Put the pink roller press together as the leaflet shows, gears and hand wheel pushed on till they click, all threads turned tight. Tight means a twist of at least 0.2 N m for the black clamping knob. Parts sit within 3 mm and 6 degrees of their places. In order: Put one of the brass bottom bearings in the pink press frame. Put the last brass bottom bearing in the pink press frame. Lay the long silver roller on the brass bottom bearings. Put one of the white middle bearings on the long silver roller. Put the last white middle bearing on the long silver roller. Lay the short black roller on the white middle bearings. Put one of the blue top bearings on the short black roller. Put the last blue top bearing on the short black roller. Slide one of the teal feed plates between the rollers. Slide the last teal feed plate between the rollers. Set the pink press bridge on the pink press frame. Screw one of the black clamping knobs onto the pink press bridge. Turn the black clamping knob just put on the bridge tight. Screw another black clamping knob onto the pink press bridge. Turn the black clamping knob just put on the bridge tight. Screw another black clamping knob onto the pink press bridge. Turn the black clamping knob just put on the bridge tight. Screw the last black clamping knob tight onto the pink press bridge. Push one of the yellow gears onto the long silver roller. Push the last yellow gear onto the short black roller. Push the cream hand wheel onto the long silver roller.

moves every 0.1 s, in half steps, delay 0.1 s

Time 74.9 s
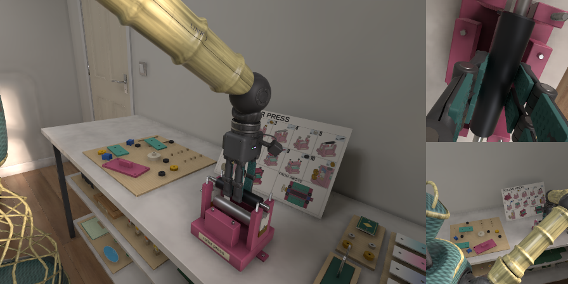C520 R523573372501600501434501425029e430460319

hold
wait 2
R498492504
hold
hold
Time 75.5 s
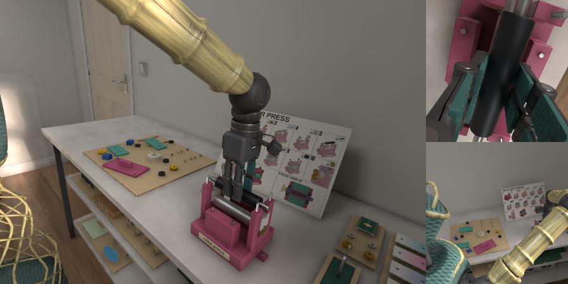C520 R523573372501600501434501425029e430460319

hold
R498500502
R496508502
R498512502
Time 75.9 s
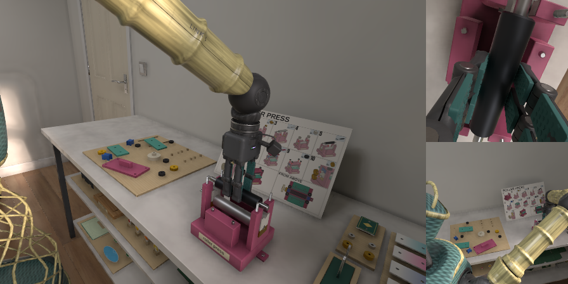C520 R523574372501600501434501425029e430460319

R498510502
R498508500
R498508500
R498508502
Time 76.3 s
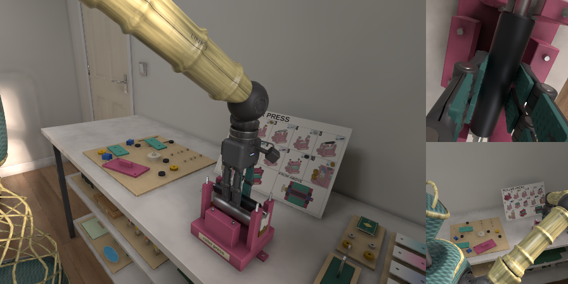C520 R523578372501600501434501425029e431462320

R498506502
hold
hold
R500502500500500502511
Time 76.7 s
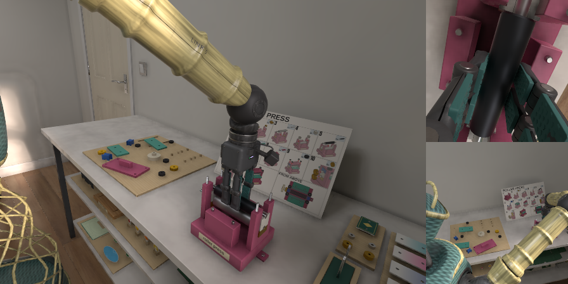C520 R523579372501600501434502425029e431462320

hold
hold
hold
hold
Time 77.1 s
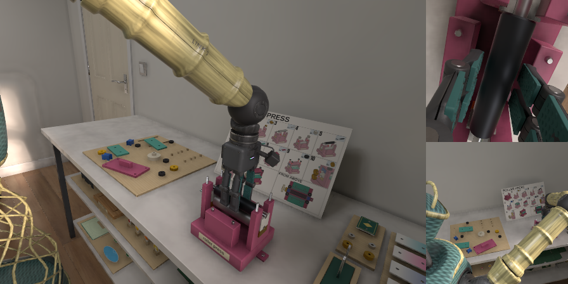C520 R523579372500600501434501425040e432462321

R498498502
hold
hold
hold
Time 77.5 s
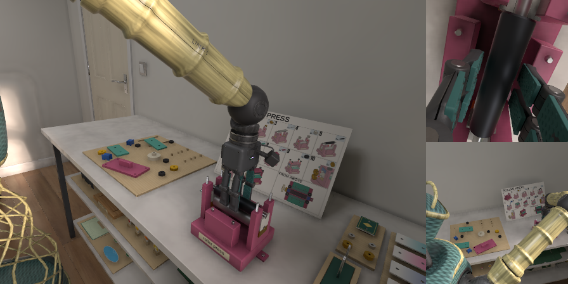C520 R523579372500600501434501425040e432462321

hold
R498486500
R498468502e491488491
R496442504e485478489
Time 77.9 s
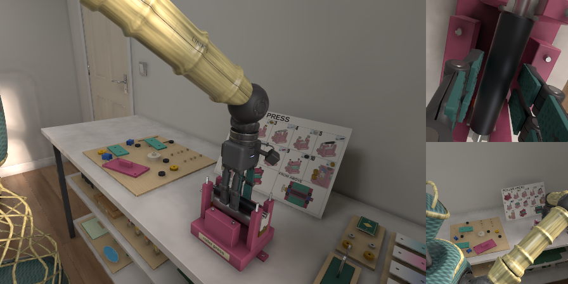C520 R523577372500600501434501425040e431462321

R492426507500500500509e477466491
R471434522500498500500e474460496
R447456541500494500500e474458500
R424478557498492500500e474456504
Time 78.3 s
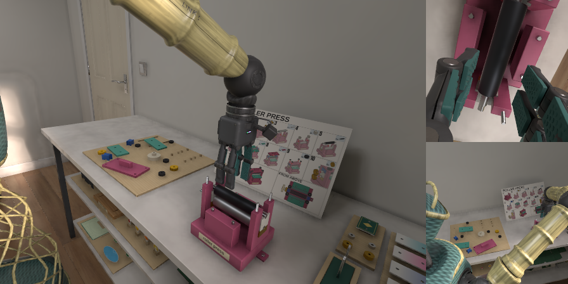C520 R518564376501600501435501424049e427455319

R407492570500490500500e475456512
R397500578500488500500e477458519
R393504580500488502500e481462523
R393508580500488502500e484466531
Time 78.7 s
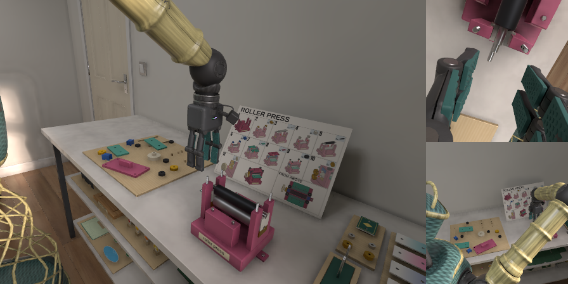C520 R497563391501600501441501419049e421445321

R395514580500488502500e486468537
R397516580500488502500e489470543
R395518578500488502500e493472548
R395520578500488502500e493474554
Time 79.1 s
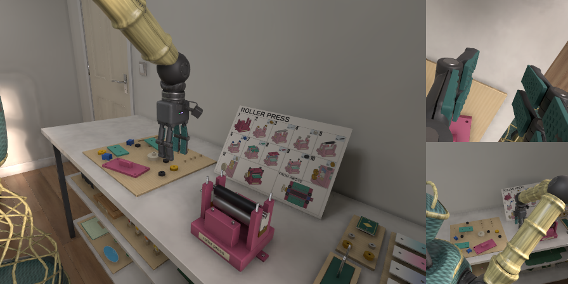C520 R474566409501600500449500414049e417437330

R397520580502490500500e492476562
R397520580502490500500e492478568
R395518578500488502500e491480574
R395520578500488502500e491482580
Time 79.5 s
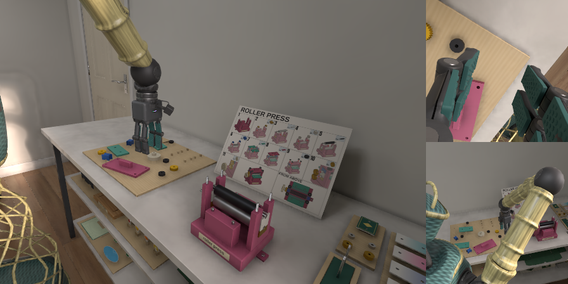C520 R448571428501600500458500409049e414430349

R397520580500488502500e491484586
R397520580500488502500e486486591
R395520580502488502500e482488595
R395520580502488500500e478490597
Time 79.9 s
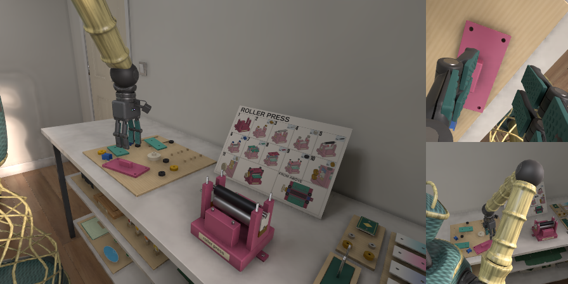C520 R428575443501600499465500406049e412427364

R397518580502488500500e476494599
R399520578500488502500e472498598
R403522574500490502500e470502598
R422530561502492502500e476510589
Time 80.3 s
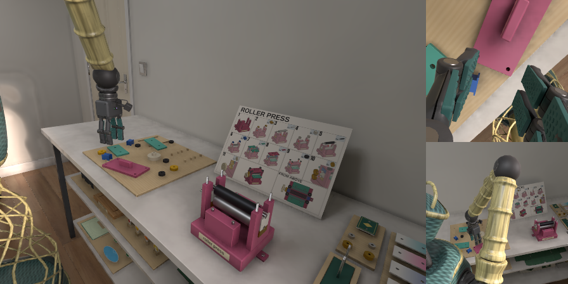C520 R405579460501600499473499404049e405424387

R445538545502494502500e485516575
R470540524e495520554
R489532509502498500500e500518532
R500518502
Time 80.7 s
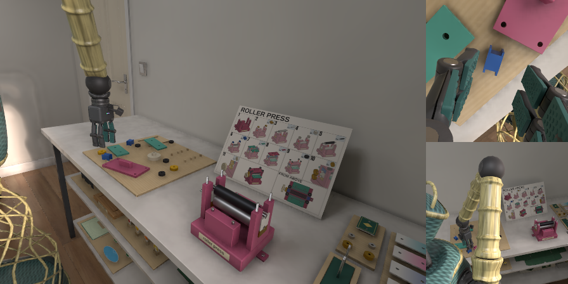C520 R395587468500600499477499403049e401427404

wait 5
R500500500
hold
hold
R502512502500502500484
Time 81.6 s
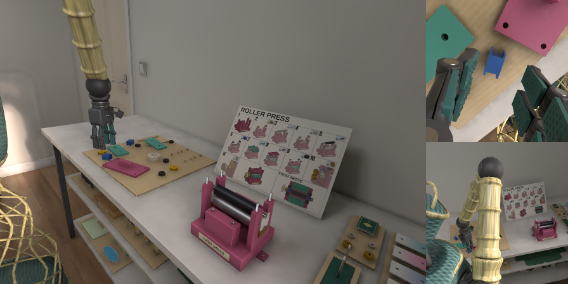C520 R395589468500600500477500403049e401428406

R502526502
R502538504
R502544506
R500538502500502500500
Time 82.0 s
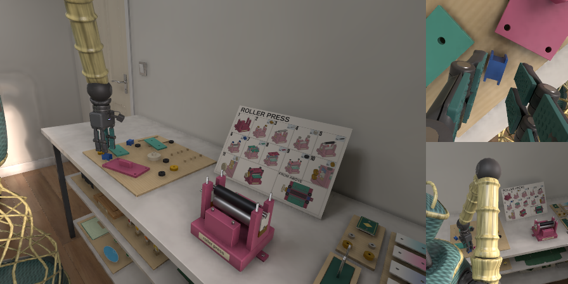C520 R396595468500600500476500403033e401433413

R500524502e503516520
R500510500
hold
R500500500
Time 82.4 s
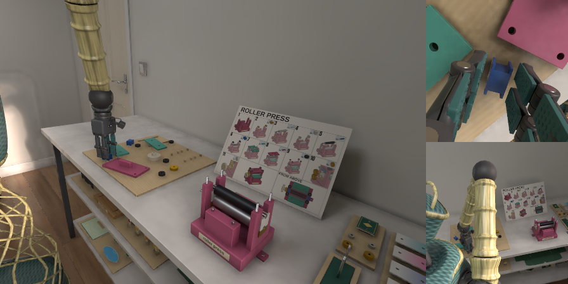C520 R396600469500600500476500403033e402435416

R500500500500500500475
hold
R500500500
hold
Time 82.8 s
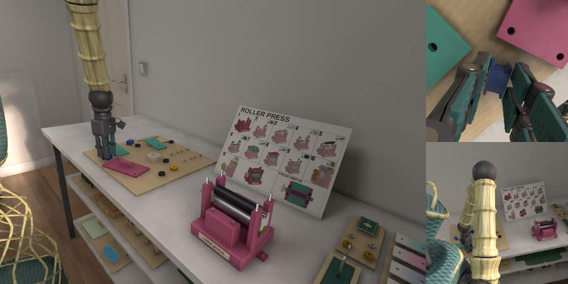C520 R396600469500600500476500403020e402435416

hold
hold
R500486500
R504468498500498500500
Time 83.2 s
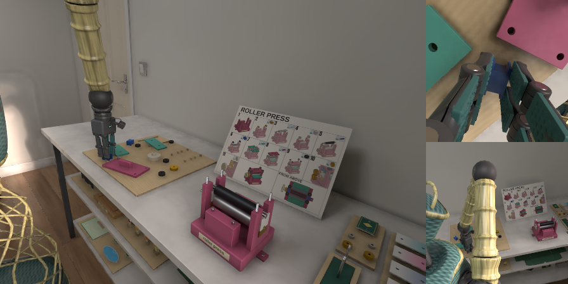C520 R396600469500600500476500403021e402435416

R517450487500494500500
R536440472500490500500e530476410
R563446452500484500500e549488383
R586458435500476500500e556502369
